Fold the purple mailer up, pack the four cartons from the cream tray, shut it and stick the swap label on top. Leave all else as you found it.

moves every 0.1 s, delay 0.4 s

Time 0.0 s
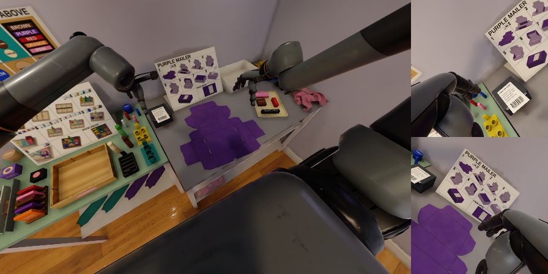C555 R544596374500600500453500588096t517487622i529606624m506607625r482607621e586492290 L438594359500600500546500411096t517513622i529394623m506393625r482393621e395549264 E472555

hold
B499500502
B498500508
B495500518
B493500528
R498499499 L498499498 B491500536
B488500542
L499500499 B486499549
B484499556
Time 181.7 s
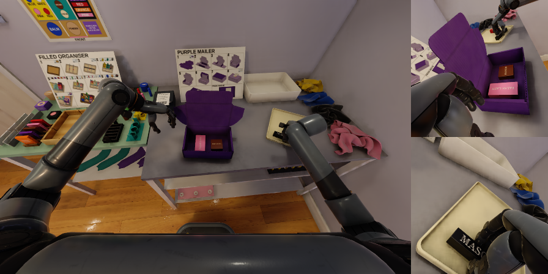C552 R607639361500600500542500591017t517531624i525564625m506564625r486562621e604604249 L460608348510598486416500445047t517485623i526422624m506421625r485421621e395590268 E500553

R499483500500499500500
R497466499500498500500
R489464497500492500500
R480472495500485500500
R475482494500482500500
R474490494500482500500
R474494493500482501500
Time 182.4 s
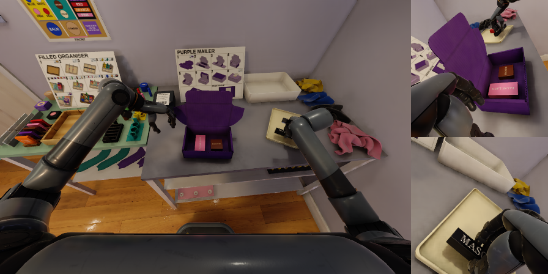C552 R604629360500600500537500593017t517531624i525564625m506564625r486562621e607602250 L460608348510598486416500445047t517485623i526422624m506421625r485421621e394590268 E500553

R474495493500481501500
R474495493500481501500
R474495493500481501500
R474495493500481500500
R474494493500481500500
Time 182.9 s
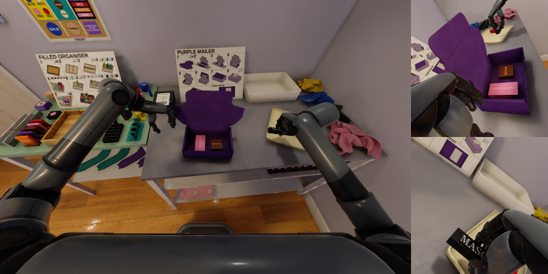C552 R590623356500600500502500600017t517531624i525564625m506564625r486562621e610600248 L460608348510598486416500445047t517485623i526422624m506421625r485421621e394590268 E500553

R475494493500482501500
R475494493500482501500
R474495493500481501500
R474495493500481501500
R474495493500482501500
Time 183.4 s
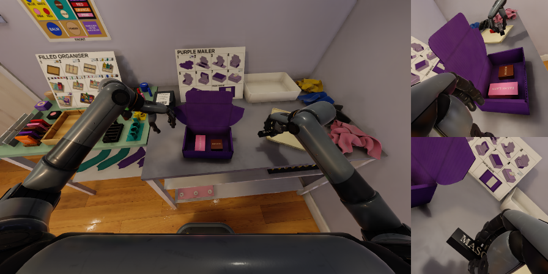C552 R576620352500600500467500594017t517531624i525564625m506564625r486562621e612598248 L460608348510598486416500445047t517485623i526422624m506421625r485421621e395590268 E500553

R475494493500482500500
R474495493500481500500
R471496494500481501500
R467496496500482501500
R462497497500481501500
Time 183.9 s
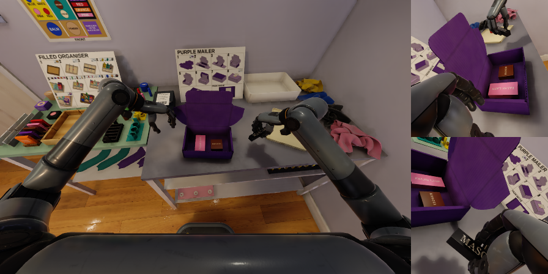C552 R561617348500600500436500577017t517531624i525564625m506564625r486562621e612596253 L460608348510598486416500445047t517485623i526422624m506421625r485421621e394590268 E500553

R455499500500481500500
R449501502500482500500
R445502503500483501500
R445502503500483501500
R445502502501483500500
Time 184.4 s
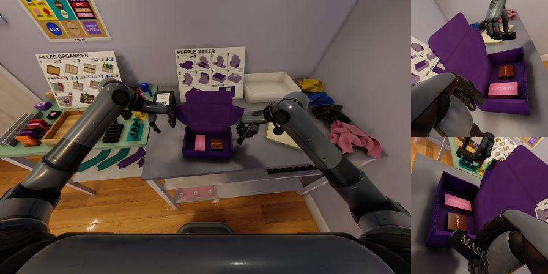C552 R541616346500600500413500549017t517531624i525564625m506564625r486562621e608595265 L460608348510599486416500445047t517485623i526422624m506421625r485421621e394590268 E500553

R445503502501483500500
R448505503500484501500
R453509503500485501500
R469521502501490501500
R487532500
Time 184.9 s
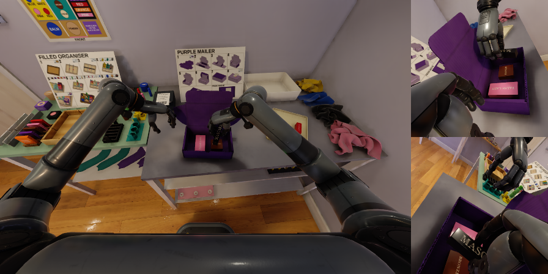C552 R511618348501600500402501518017t517531624i525564625m506564625r486562621e592595284 L460608348510599486416500445047t517485623i526422624m506421625r485421621e394590268 E500553

R498532499
R501526499500500501500 L502499500
R501518500
R500510500
hold
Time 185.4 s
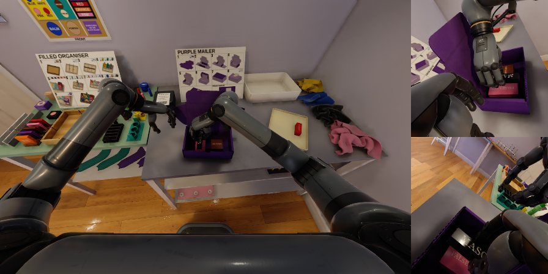C552 R497630349500600500400500503017t517531624i525564625m506564625r486562621e582597289 L460608348510598486416500445047t517485623i526422624m506421625r485421621e395590268 E500553

R500501500 L499500499
R500500500
hold
Rt501514496i499492498m500496499
Rt500505499i500497500m500499500r500499500
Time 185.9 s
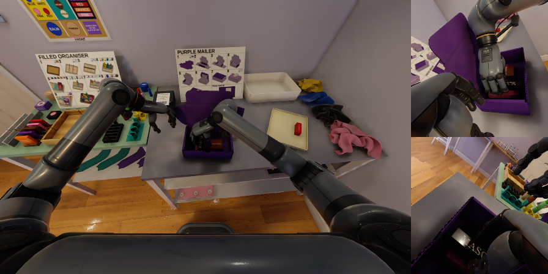C552 R497636349499600500400499502017t517531624i525564625m506564625r486562621e582598288 L460608348510598486416500445047t517485623i526422624m506421625r485421621e395590268 E500553

R500496499t500499500i500501500m500501500r500501500
R500478499t500499500r500502500
R502460500t500499500i500502500m500502500r500502500
R512457499500501500500t500498500i500502500m500503500r500503500
R524464497500502500500t500495500i500504500m500504500r500505500
R540477496500504500500
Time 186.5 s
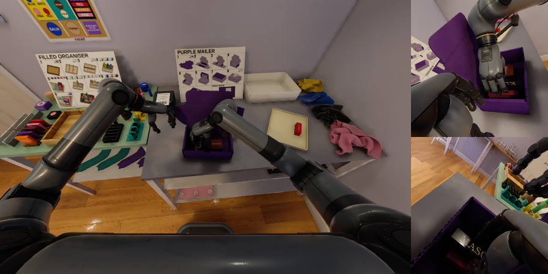C552 R497634348499600500400499502020t517529624i525565625m506565625r486563621e582597288 L460608348510598486416500445047t517485623i526422624m506421625r485421621e394590268 E500553

R551489495499505500500t500497500i500501500 L502499500
R555495495499505500500e531500474
R555496495499505500500
R555496495499505499500
R555496495500505499500 L499500500
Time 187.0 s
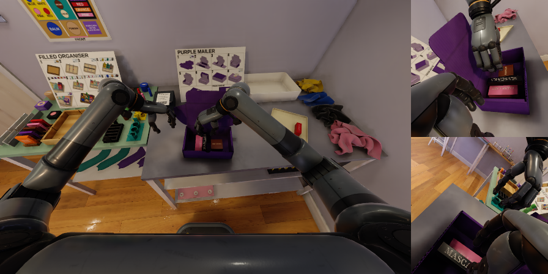C552 R510616347499600501400499507029t517524624i526570625m506569625r485569621e594593284 L460608348510598486416500445047t517485623i526422624m506421625r485421621e395590268 E500553

R556497498500505500500 L499500500
R556498502500505500500
R554500509502505499500
R552502514503505498500
R552503517503505498500
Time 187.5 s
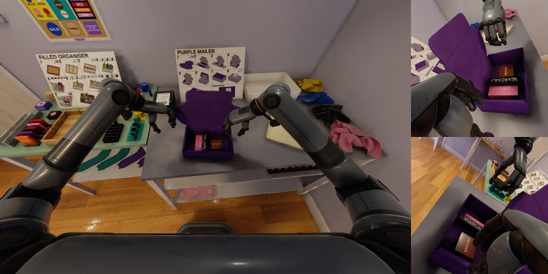C552 R540613344500600501401499517029t517524624i526569625m506569625r485569621e609591269 L460608348510598486416500445047t517485623i526422624m506421625r485421621e395590268 E500553

R552504518504504498500
R551504518504504498500
R551503518504504498500
R551503518505504498500
R552503518505505498500
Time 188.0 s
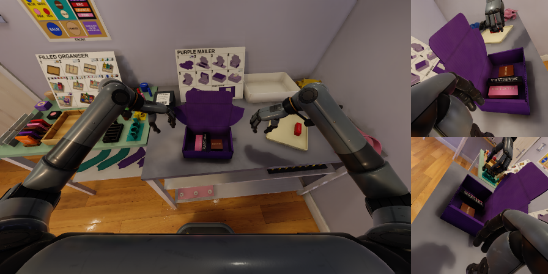C552 R570613351501600506403500526029t517524624i526569625m506569625r485569621e616587262 L460608348510598486416500445047t517485623i526422624m506421625r485421621e395590268 E500553

R551503518504505498500
R551503518504504498500
R550503519505504498500
R550504518505504498500
R546511517504504498500
